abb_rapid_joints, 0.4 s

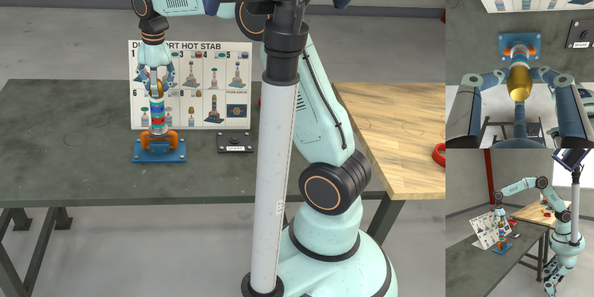R joints -21 26 77 -3 71 168, 515 194 242, 0 0 -100, -83 -55 0, 34, tips 0 -25 146, 22 12 146, -21 12 146. Torso joints 287. Base. Camera -403 528 849, 65 -40 -65, -49 -87 6
MoveAbsJ [-20.9,25.5,76.8,-2.6,71.0,168.1], vmax, fine, tool0;
g_MoveTo 33.8;
Set_thumb [0.0,-25.4,146.3];
Set_index [21.7,12.1,146.4];
Set_middle [-21.1,12.2,145.9];
Set_torso [287.2];
Set_base [0.0,0.0,0.0];

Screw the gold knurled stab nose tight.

MoveAbsJ [-21.1,25.2,76.8,-2.6,71.3,166.5], vmax, fine, tool0;
g_MoveTo 20.8;
Set_thumb [0.0,-23.0,145.3];
Set_index [18.2,10.2,145.0];
Set_middle [-17.7,10.2,144.4];
Set_base [0.1,0.0,0.0];
